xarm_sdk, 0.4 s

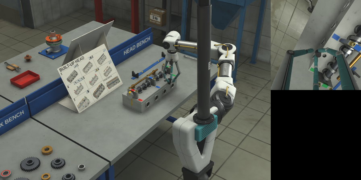R 599 -536 108, 0 0 -100, 99 10 0, 20, tips 0 -16 199, 14 8 200, -15 9 200. Base. Camera -684 1117 1388, 58 -60 -54, -73 -69 -2
arm.set_servo_cartesian([598.5, -535.7, 107.7, 179.9, 0.0, 95.7])
arm.set_gripper_position(97)
arm.move_thumb(0.0, -16.4, 199.4)
arm.move_index(13.7, 8.4, 199.6)
arm.move_middle(-14.5, 8.6, 199.7)
base.move(0.0, 0.0, 0.0)

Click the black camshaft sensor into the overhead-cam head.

arm.set_servo_cartesian([605.3, -535.3, 110.2, 179.8, 0.0, 95.8])
arm.set_gripper_position(24)
arm.move_thumb(0.0, -16.9, 198.8)
arm.move_index(1.5, 9.1, 196.5)
arm.move_middle(-2.2, 8.6, 196.5)
base.move(0.1, 0.1, 0.0)
